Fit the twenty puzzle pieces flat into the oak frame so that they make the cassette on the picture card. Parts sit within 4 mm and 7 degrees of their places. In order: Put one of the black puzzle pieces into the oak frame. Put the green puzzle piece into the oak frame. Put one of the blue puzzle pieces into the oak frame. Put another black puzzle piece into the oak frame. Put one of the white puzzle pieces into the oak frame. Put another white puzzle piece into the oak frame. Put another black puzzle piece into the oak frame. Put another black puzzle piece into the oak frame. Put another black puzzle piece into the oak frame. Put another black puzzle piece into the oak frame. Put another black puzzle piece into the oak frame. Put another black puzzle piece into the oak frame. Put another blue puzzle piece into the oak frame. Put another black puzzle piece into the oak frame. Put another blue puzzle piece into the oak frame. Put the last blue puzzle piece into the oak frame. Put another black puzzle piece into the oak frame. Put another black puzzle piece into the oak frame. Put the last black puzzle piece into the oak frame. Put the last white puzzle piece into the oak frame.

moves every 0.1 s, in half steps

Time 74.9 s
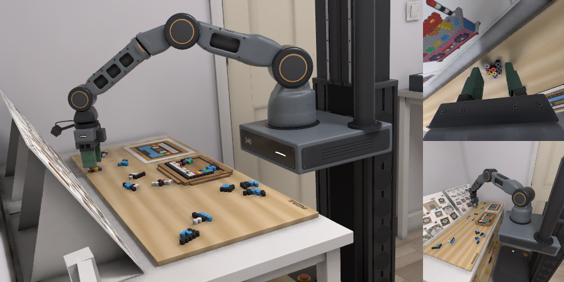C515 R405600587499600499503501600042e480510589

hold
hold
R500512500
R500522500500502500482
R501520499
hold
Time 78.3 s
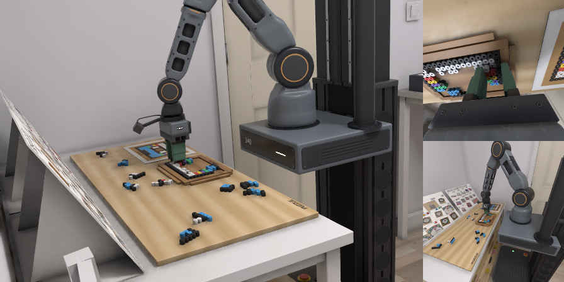C515 R467599582500600500456500590029e508476587

R500512500500500500500
hold
hold
hold
R500500500500500500510
R500500500500500500505
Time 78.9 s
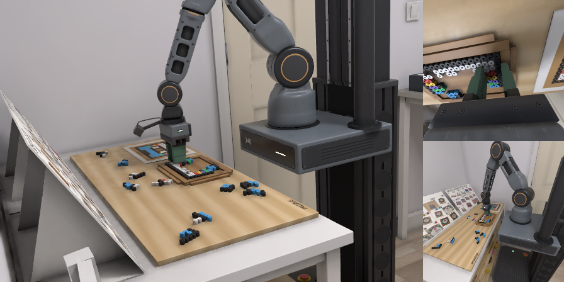C515 R467601582500600500456500590029e507476587

hold
hold
hold
hold
R500498500
R500492500
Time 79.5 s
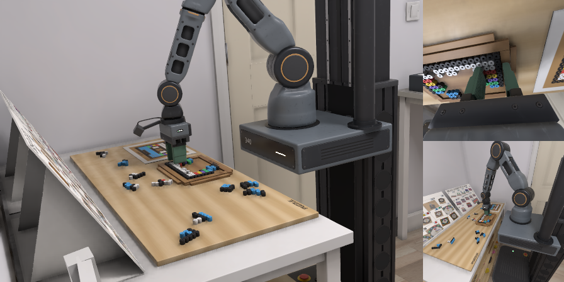C515 R467600582500600500456500590034e507476587

R503484497500498500512
R513480487500488500500
R528480469500476500500
R553484439500454500500
R574490416500436500500
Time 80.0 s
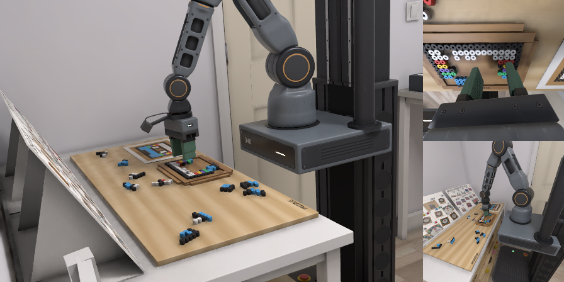C515 R473596576500600500441500581043e514473584

R585494404500428500500
R587498406499426499500
R587500406499426499500
R585500404499426499500
R585500404499426499500
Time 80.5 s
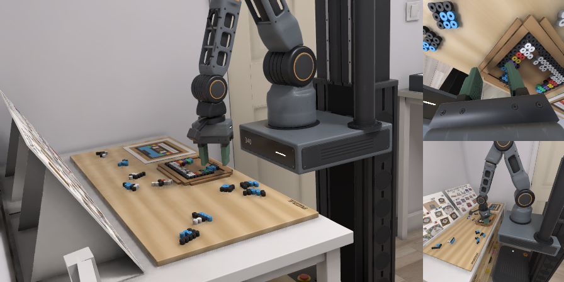C515 R495595551500600500404500528046e525469572

R584502406499428499500
R577506413499432499500
R567510423499442499500
R548518446499458499500
R530524465499474499500
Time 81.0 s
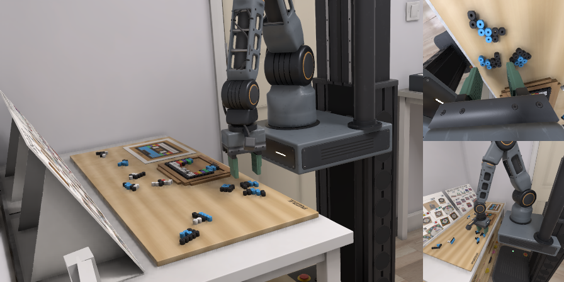C515 R514598530500600500404500472046e533471561

R513518485499488499500
hold
hold
hold
hold
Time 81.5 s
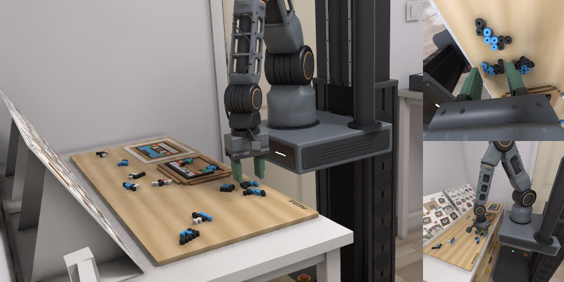C515 R515600529500600500405500469046e532472558

R500508500
R500514500
R499514499
R500510500
R500508500
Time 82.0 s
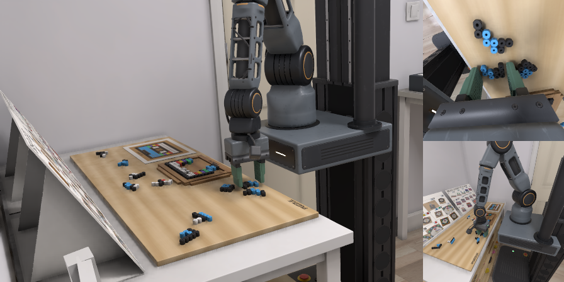C515 R515603529500600500405500469046e531474556

R500504500500500500488
hold
R500500500
hold
hold
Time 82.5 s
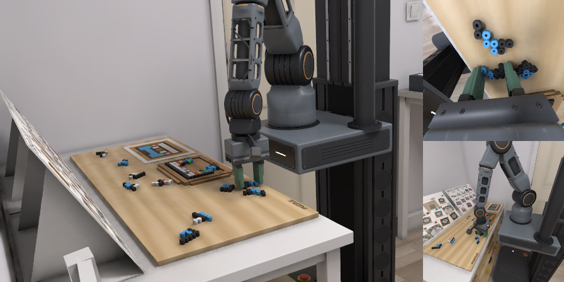C515 R515603529500600500405500469039e531474555

hold
R500498500
R500484500500500500494
R499470501500502500500
R496468507500512500500
R491474514500526500500
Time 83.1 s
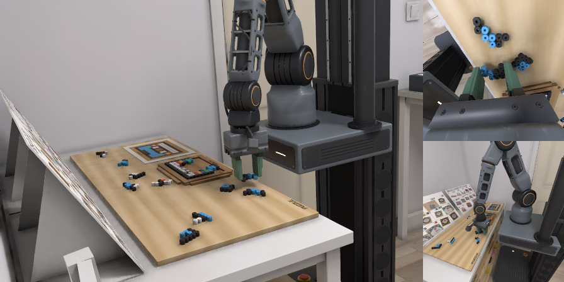C515 R515598530500600499403500474039e533471559

R483482528500552500500
R476488541500574500500
R470496547500586500500
R469500548501588501500
R470500547501588501500
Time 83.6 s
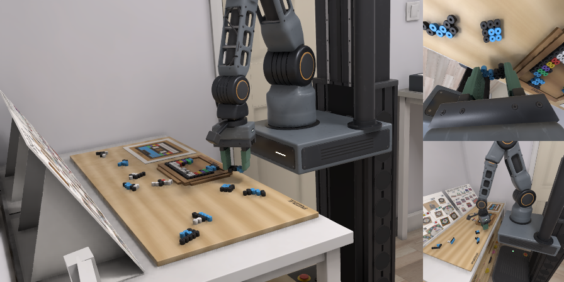C515 R508596540500600499409500542039e531469567

R471498548500588500500
R470500547500588500500
R467500544500588500500
R467500544503588500500
R467500547503588500500
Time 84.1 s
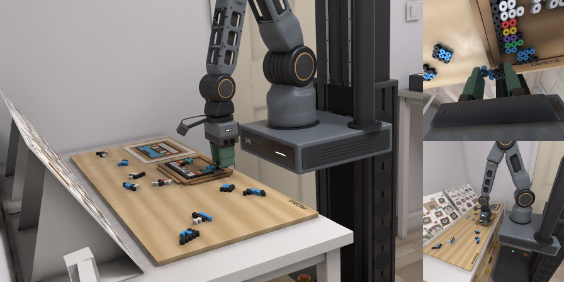C515 R500596552500600500467500594039e528468572

R469500548500588500500
R471500548500588500500
R473500549501588501500
R473500549501588501500
R474500548500588500500
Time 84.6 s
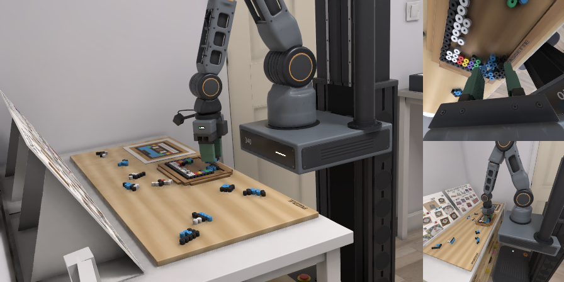C515 R493596564500600499538501593039e524468578

R473500547500586500500
R473502544500580500500
R476506538501570501500
R484512527503552500500
R491516517501532499500
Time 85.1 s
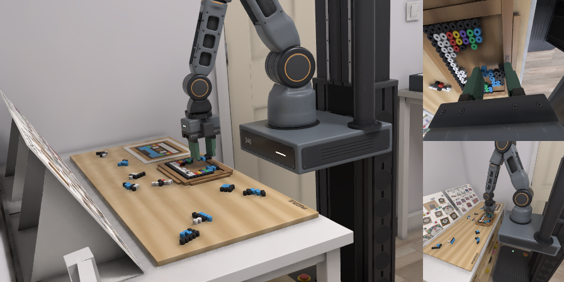C515 R487597574500600500587501550039e520470583

R496512507500516500500
hold
R500500500
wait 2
R500502500
R499504501
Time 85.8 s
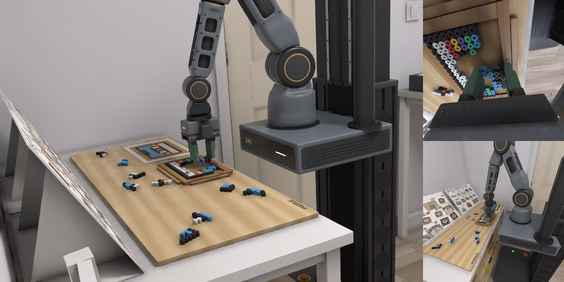C515 R486599575500600500590501543039e518471583

R499506501
R499506501
R500508500
R500510500
R500512500
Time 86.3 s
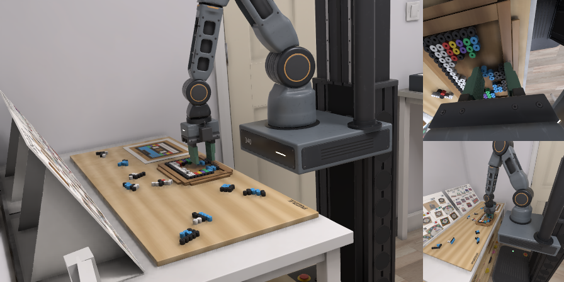C515 R486600575500600500590500543039e516472582

R500508500
hold
hold
R500500500499500501510
R500500500499500501504
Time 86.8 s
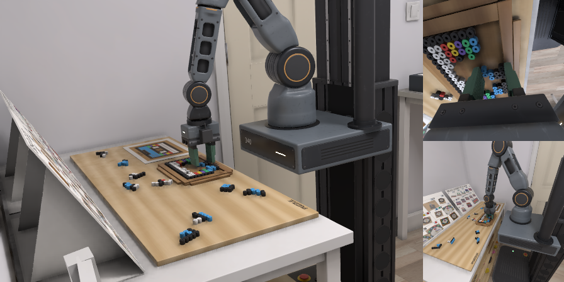C515 R486602575499600499590501543039e514472582

hold
hold
hold
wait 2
R500492500
R501480499
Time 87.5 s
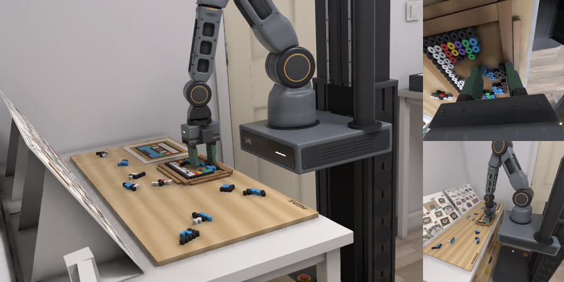C515 R486601575499600499590501543043e515472582

R504474487501494499500
R507476473501488499500
R516482442500476500500
R527488414500464500500
R534494396500456500500
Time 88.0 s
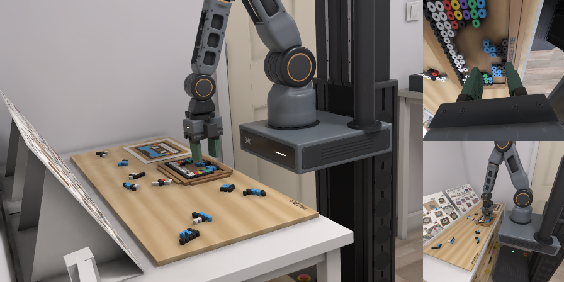C515 R489596564499600500582501557043e522469578

R533498391499454499500
R533500391499454499500
R534502393499456499500
R533504397500458500500
R527508408499462499500
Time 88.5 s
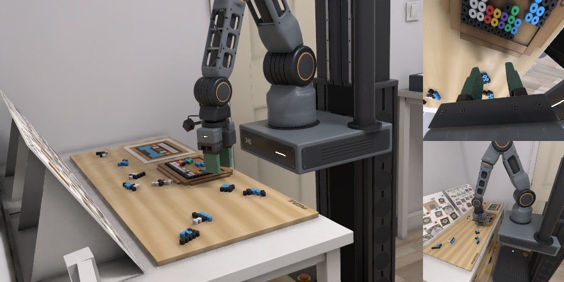C515 R498596536499600500553500585043e526471565

R522518431499470499500
R514524455499480499500
R507520479
R501508493
hold
